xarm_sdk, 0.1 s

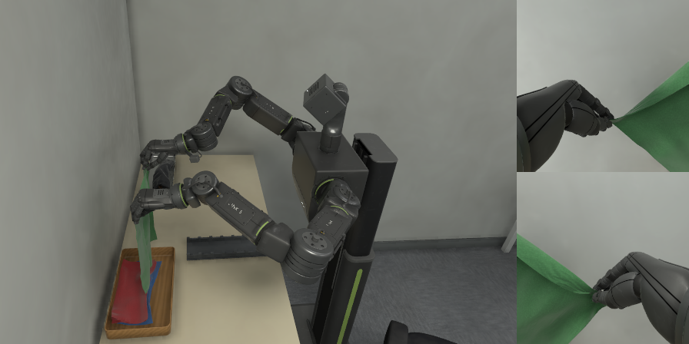R 627 2 430, 54 2 -84, 84 0 54, 0, tips 12 34 105, 18 45 106, 2 44 106, -11 38 103, -23 40 92. L 627 242 429, 55 -5 -84, -84 0 -55, 0, tips 12 -38 104, 19 -42 105, 3 -36 104, -11 -38 102, -24 -40 91. Base. Camera 479 1065 1069, -16 -84 -52, -99 14 7
right.set_servo_cartesian([627.4, 2.0, 430.0, 147.0, -0.9, 90.6])
right.set_gripper_position(0)
right.move_thumb(12.0, 33.8, 105.0)
right.move_index(17.7, 44.5, 106.2)
right.move_middle(1.7, 43.6, 105.6)
right.move_ring(-10.6, 38.2, 102.5)
right.move_little(-23.1, 39.9, 91.9)
left.set_servo_cartesian([627.4, 241.6, 429.3, -146.9, -2.6, -91.6])
left.set_gripper_position(0)
left.move_thumb(12.4, -37.6, 104.0)
left.move_index(18.8, -41.6, 105.4)
left.move_middle(2.8, -36.4, 103.7)
left.move_ring(-10.9, -37.9, 102.1)
left.move_little(-23.7, -40.3, 91.3)
base.move(0.0, 0.0, 0.0)

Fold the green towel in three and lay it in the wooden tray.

right.set_servo_cartesian([627.4, 2.0, 430.1, 147.0, -0.8, 90.6])
right.move_thumb(16.6, 64.9, 88.5)
right.move_index(15.9, 25.9, 97.9)
right.move_middle(3.7, 35.3, 101.1)
right.move_ring(-10.5, 38.1, 102.5)
right.move_little(-23.1, 40.4, 91.8)
left.set_servo_cartesian([627.4, 241.8, 429.4, -146.9, -2.5, -91.6])
left.move_thumb(16.1, -61.6, 91.5)
left.move_index(15.2, -24.5, 97.3)
left.move_middle(3.7, -34.3, 101.7)
left.move_little(-23.6, -40.1, 91.3)
